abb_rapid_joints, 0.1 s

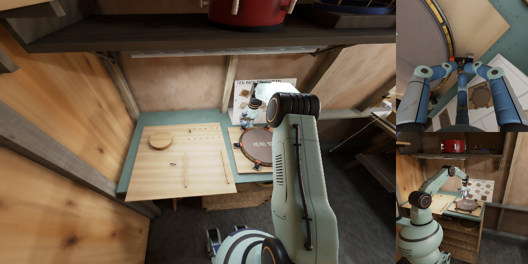R joints 15 53 59 2 62 -19, 614 -164 73, -2 0 -100, 100 7 -2, 14, tips 0 -18 146, 11 6 145, -12 8 145. Torso joints 281. Base. Head -5 50. Camera 49 203 708, 64 -6 -77, -9 -100 0
MoveAbsJ [14.5,53.1,58.8,2.0,62.1,-19.4], vmax, fine, tool0;
g_MoveTo 14.2;
Set_thumb [0.0,-18.1,146.3];
Set_index [10.7,6.5,145.0];
Set_middle [-12.3,8.2,145.4];
Set_torso [281.2];
Set_base [0.0,0.0,0.0];
Set_head [-5.0,50.0];

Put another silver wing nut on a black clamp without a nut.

MoveAbsJ [14.4,53.2,58.7,2.1,61.6,-19.3], vmax, fine, tool0;
g_MoveTo 42.6;
Set_thumb [0.0,-31.2,146.3];
Set_index [25.8,15.0,146.1];
Set_middle [-26.3,15.7,145.9];
Set_head [-4.9,50.0];
